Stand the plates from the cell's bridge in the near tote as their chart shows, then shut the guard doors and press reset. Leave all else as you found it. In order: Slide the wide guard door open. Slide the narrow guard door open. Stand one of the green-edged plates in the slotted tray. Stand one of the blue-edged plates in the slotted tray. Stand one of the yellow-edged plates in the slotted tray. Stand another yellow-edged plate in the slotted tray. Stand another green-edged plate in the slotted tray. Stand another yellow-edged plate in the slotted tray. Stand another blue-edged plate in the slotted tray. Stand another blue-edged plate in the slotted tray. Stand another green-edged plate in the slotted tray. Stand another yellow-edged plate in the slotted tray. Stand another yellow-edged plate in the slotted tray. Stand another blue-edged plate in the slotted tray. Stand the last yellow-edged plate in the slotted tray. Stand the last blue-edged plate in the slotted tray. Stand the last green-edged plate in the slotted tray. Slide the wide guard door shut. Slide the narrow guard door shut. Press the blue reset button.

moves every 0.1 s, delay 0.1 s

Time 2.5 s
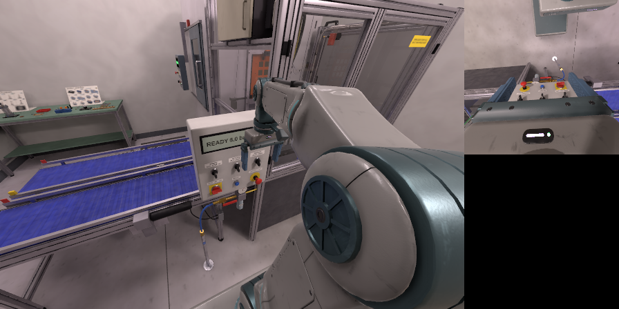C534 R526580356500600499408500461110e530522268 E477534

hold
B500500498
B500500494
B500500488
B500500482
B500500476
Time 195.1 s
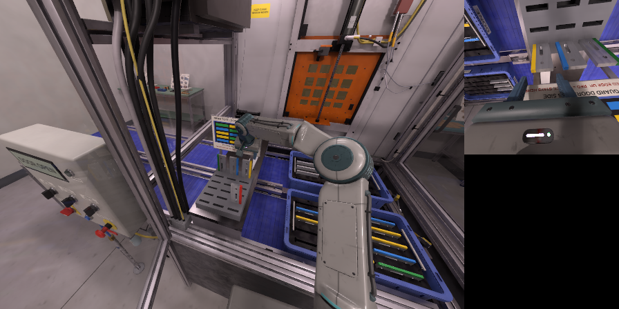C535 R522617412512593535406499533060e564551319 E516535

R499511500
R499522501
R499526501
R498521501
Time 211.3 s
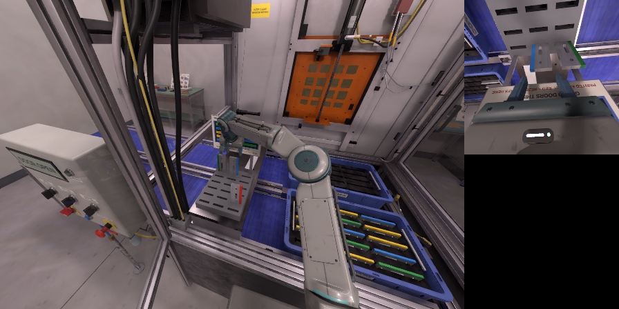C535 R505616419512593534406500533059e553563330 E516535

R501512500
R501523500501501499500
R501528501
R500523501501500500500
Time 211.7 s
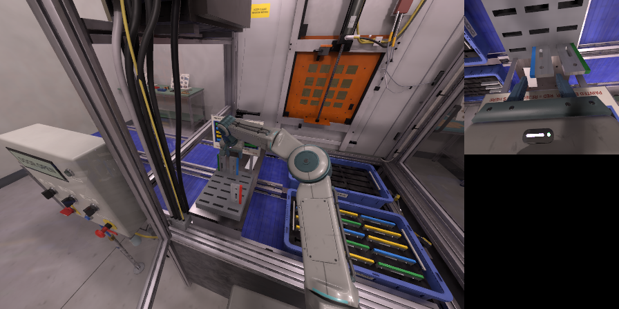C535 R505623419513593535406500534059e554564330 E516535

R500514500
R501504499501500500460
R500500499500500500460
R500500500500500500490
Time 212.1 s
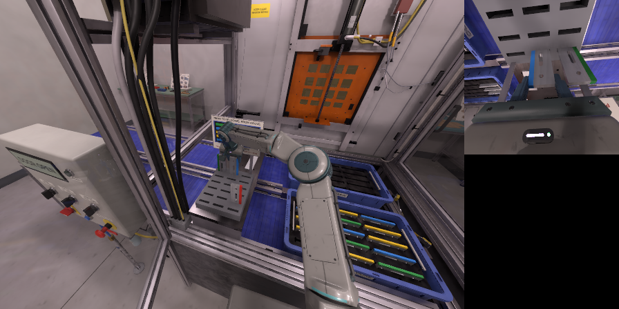C535 R505628419512592536406500534050e555565331 E516535

R500500500500500500490
R500497500500500500490
R500487500e501499500
R500475500
R500466499
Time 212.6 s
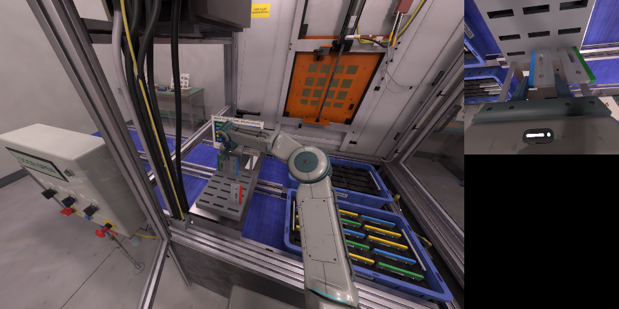C535 R505625419512593536406500534050e554565331 E516535

R499464497501500500500
R498478487505500501500
R497497476510500502500e521475478
R497507469512499502500
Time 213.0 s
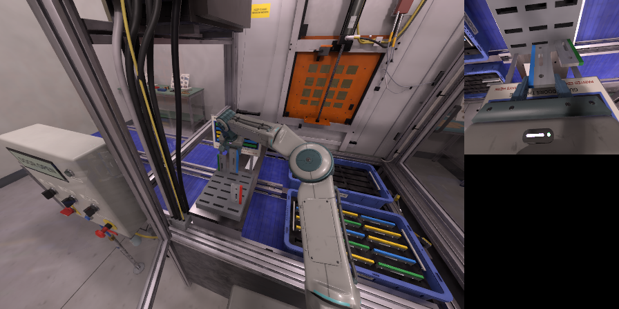C535 R505614417512592538406498534050e555560327 E516535

R496508468512499502500
R495507472510499502500
R496506478508499502500
R499506488
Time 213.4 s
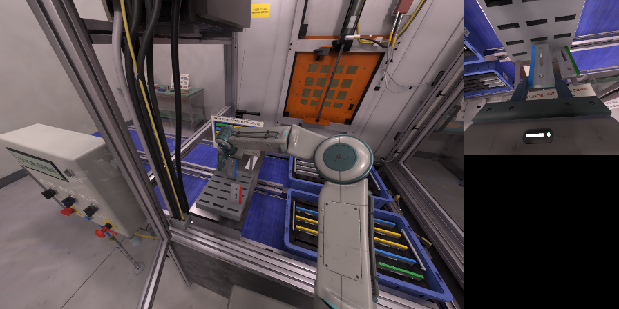C535 R503617404509584554406490531050e562548316 E516535

R500507496
R501506499
hold
R502502496
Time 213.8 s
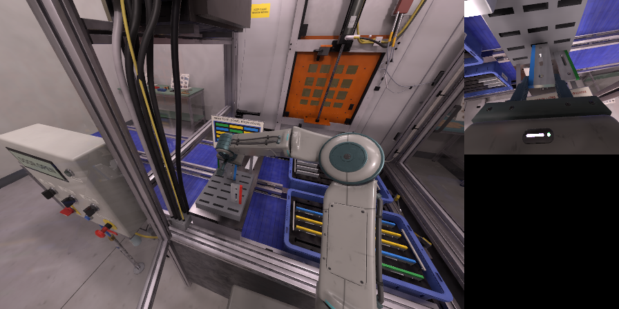C535 R502619401508582557406488531050e562546313 E516535

R503502496e505501500
R503502501495501500500
R501501509491501500500
R499504516486501498500
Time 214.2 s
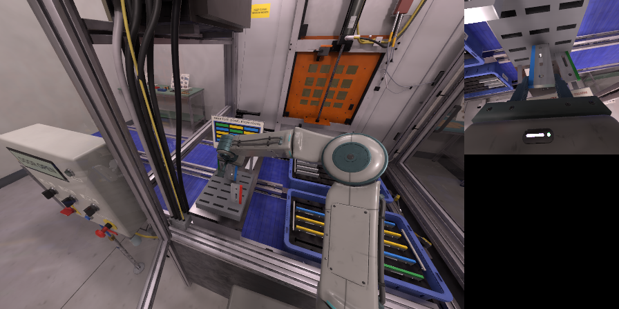C535 R503620400508583555406488531050e563546314 E516535

R496507519484501496500
R496506514489500497500
R499502505496500498500
R501498499
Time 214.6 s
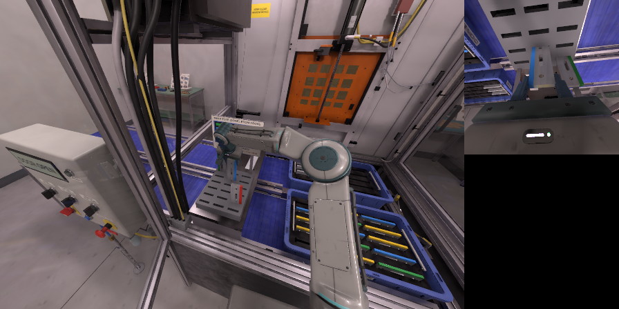C535 R502622407511592537406498533050e558557324 E516535

R500498499501500500500
hold
hold
R499509501499500499500
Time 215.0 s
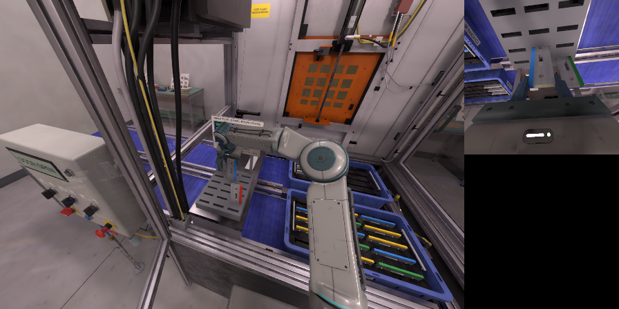C535 R502622407512592537406498534050e558557324 E516535

R498519503498500499500
R499516503
R500506501500500500510
hold
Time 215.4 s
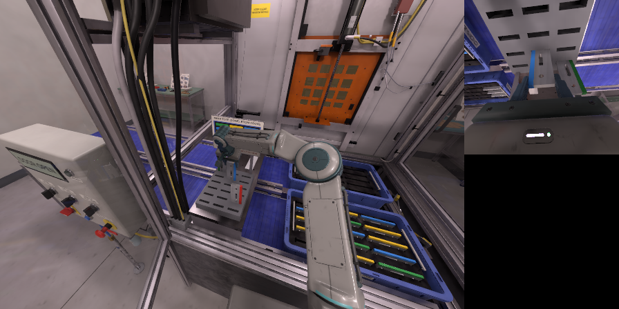C535 R501628408512593535406500534050e557559326 E516535

hold
hold
R501497500
R501485499
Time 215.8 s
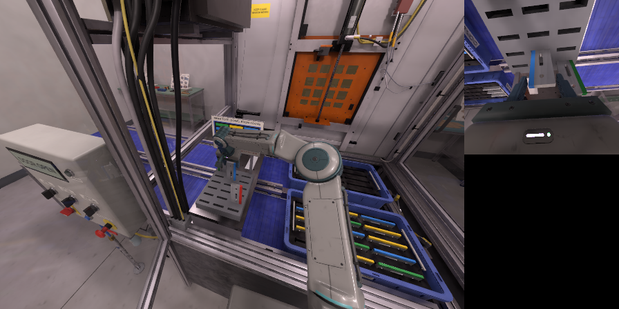C535 R501628408512592536406499534060e556559326 E516535

R500473499500498500495e502494495
R500471500503488502500e514491491
R502478502507477503494e529490487
R504489502510468505500e542494485
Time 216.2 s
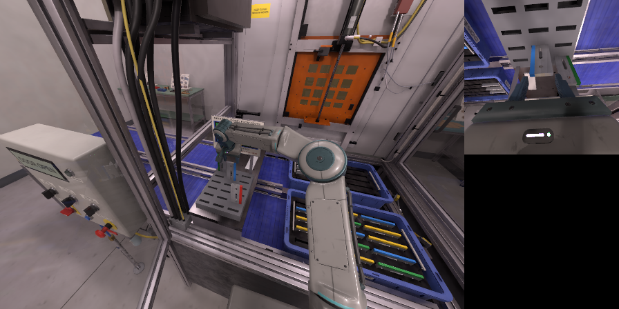C535 R501619408509592538404498527055e559556324 E516535

R502497501512462506493e551504488
R501502501513459506500
R501503500512458507494e557531499
R501503498512458507500
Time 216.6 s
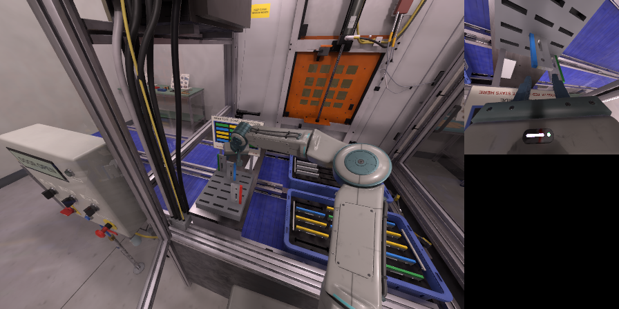C535 R502616408479584550404491474042e578557319 E516535

R501502498513459507494e552560510
R501502496513460507500
R501502496512461506497
R501502496509469505500
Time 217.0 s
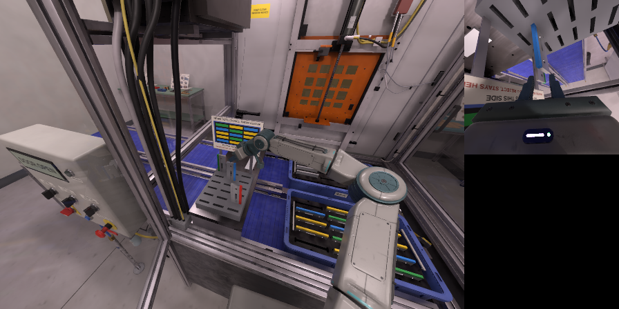C535 R502616407443571541436493424030e599580322 E516535

R500501496506478504500e505541510
R499500497504487502500
R500501499502494501500
hold
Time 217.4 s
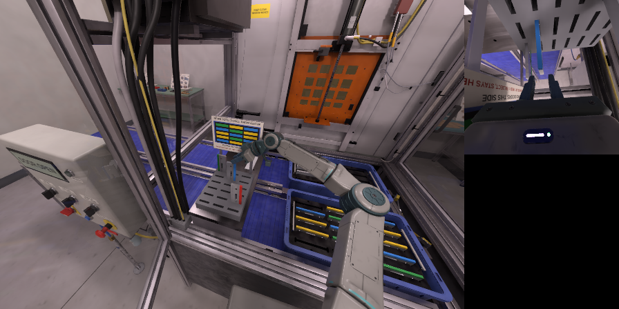C535 R503616406427563526466500406027e603598326 E516535

hold
hold
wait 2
R500511500
R500523500
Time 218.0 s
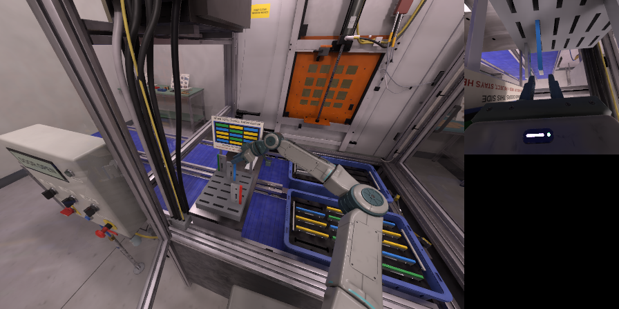C535 R503616406427563526467500406027e603599327 E516535

R500528500
R500523500
R500514500
R500505500500500500473
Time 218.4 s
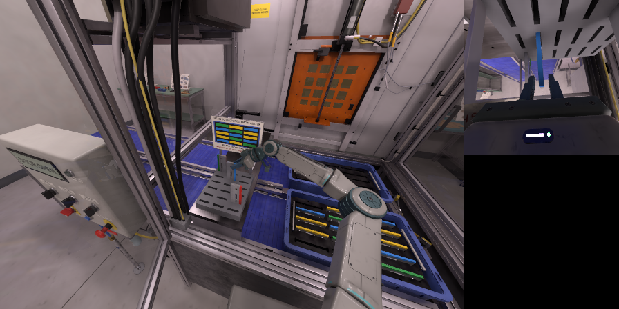C535 R503626406427563526467500406027e604603327 E516535

R500500500
hold
hold
R500497500
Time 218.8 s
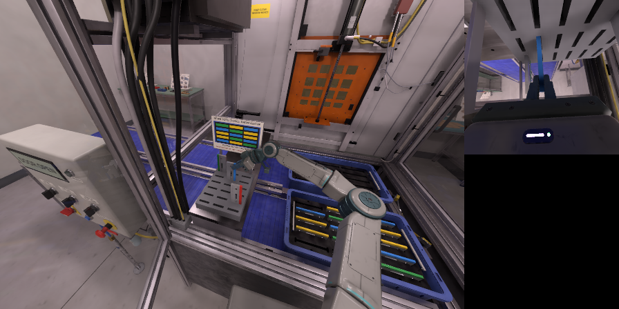C535 R503628406427563525467500406009e604603327 E516535

R500487500e498497501
R500475500e497490500
R500465500e495484500
R504463498500500499500e496480498
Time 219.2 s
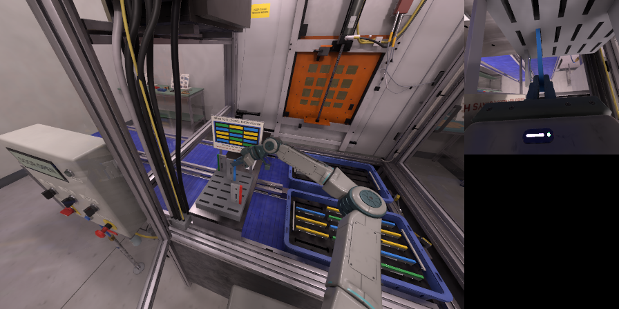C535 R503619406427563525467500406009e603599327 E516535

R522475492498500494500e504477491
R543490485496500488500e514477482
R560499479495500483500e519477477
R566502476494500480500e518475474
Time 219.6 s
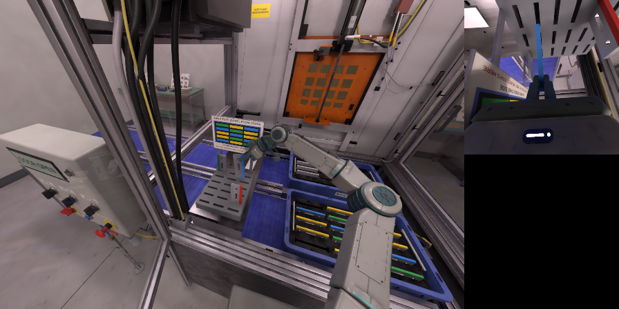C535 R515612402435573523467500406009e605592323 E516535

R566509471493500478500e516473473
R563518467492501475500e514473472
R559528463492501473500e511474473
R554535461493501471500e508476474
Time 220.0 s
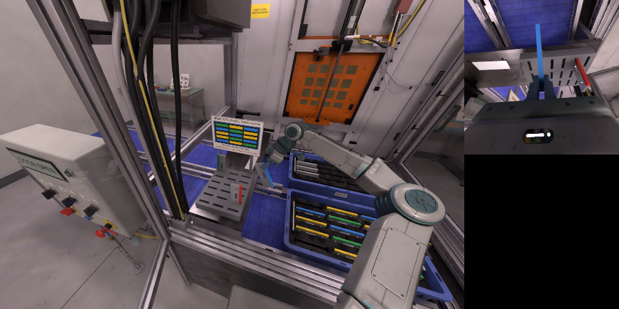C535 R542618389463592515466502406009e612582311 E516535

R550539460493501471500e504478478
R548541460492501471500e500479483
R544545461491501472500e496483491
R541548462490501472500e493489499
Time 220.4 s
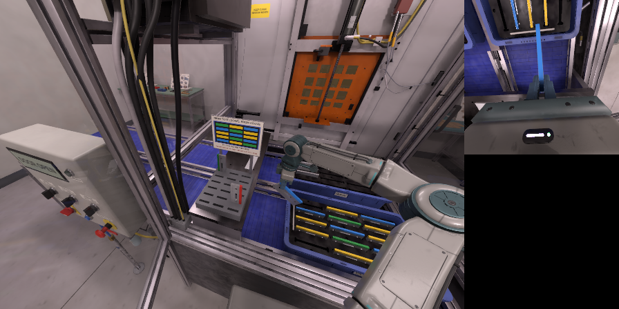C535 R562635373504600505467506406009e614572302 E516535

R536550464489501473500e490496509
R532552465489501474500e488503518
R529554467488501475500e486511526
R527555468488500476500e485521532
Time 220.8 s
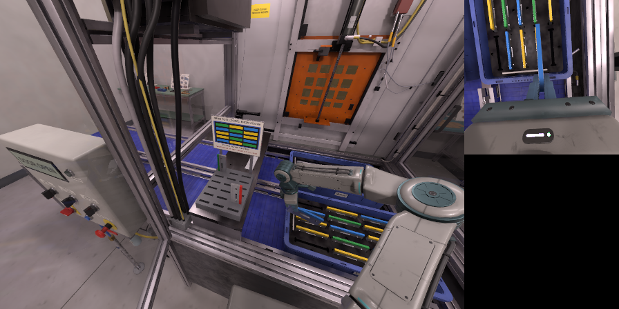C535 R577657358540591490467504406009e611570304 E516535

R524555472490500479500e487530533
R520554477492500483500e490536531
R513546485495500490500e494533523
R506534494498500496500e496526515
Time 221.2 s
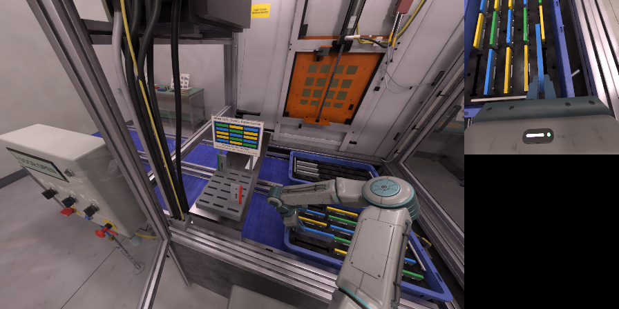C535 R587681347564574478467500406009e606585319 E516535

R502519498
R501509499
R501503499500500499500
hold
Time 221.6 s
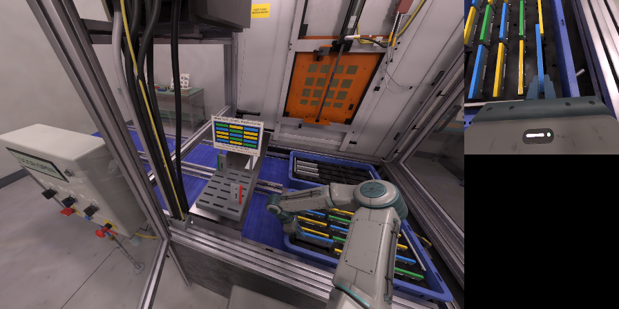C535 R587687346564574478467500406009e606588321 E516535

R499499500
hold
hold
hold
R499502496
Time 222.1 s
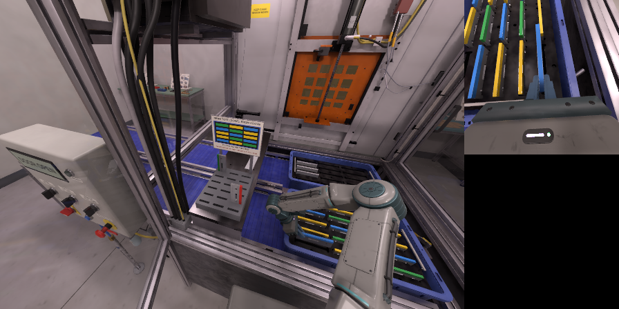C535 R587687346564573477467500406009e605588321 E516535

R498504494
R498506495
R499508498
R498507500499500499500
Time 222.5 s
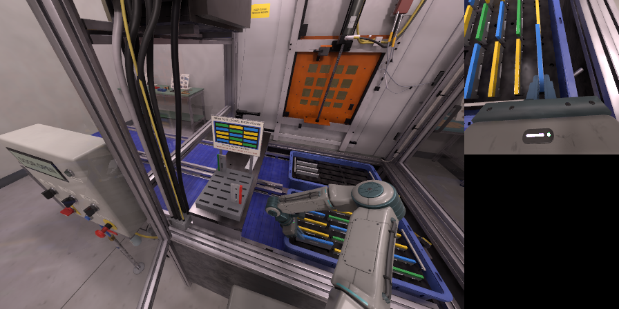C535 R587689345564573477467500406009e605589321 E516535

R496505501
R497505501501500501500
R500508500502500503500
R502512500502500505500e511509494
